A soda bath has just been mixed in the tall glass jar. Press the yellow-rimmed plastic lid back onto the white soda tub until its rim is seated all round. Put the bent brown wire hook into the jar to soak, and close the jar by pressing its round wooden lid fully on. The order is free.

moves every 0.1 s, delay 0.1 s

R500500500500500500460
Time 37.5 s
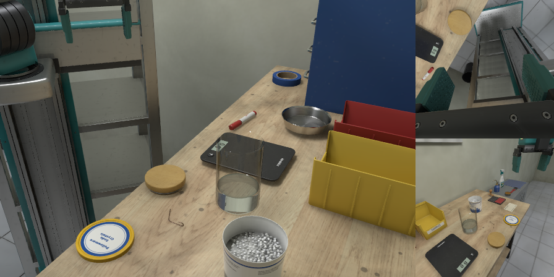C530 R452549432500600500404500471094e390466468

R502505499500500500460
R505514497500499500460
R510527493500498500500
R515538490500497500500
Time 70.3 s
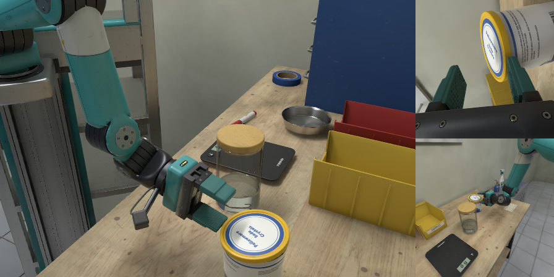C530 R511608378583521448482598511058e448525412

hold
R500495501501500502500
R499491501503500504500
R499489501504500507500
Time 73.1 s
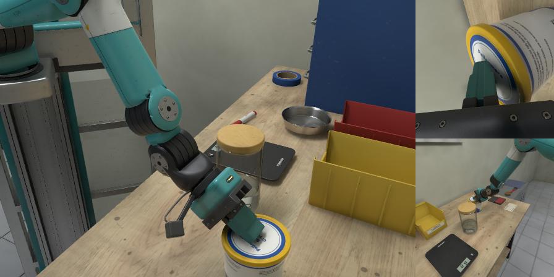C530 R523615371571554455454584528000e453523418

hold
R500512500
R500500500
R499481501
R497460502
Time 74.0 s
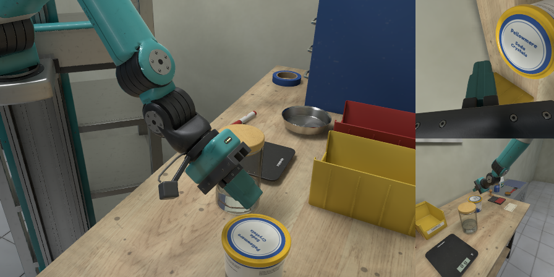C530 R521595373570557457451582530001e446506423

R497486502500500500540
R499495500500500500529
hold
hold
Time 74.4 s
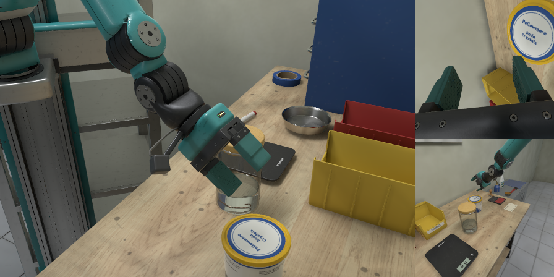C530 R519587374570557457451582530070e442500426

hold
hold
hold
hold
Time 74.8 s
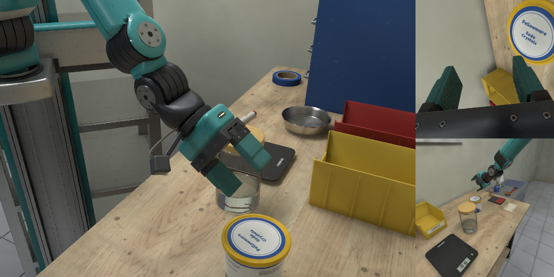C530 R519587374570557457451582530070e442500426

hold
hold
hold
hold
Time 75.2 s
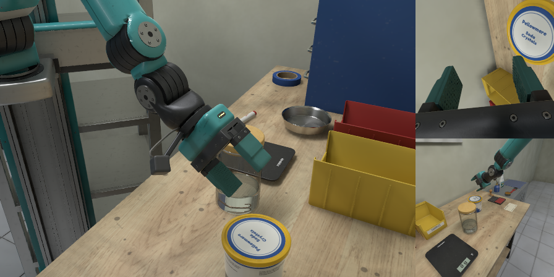C530 R519588374570557457451582530070e442500426

done
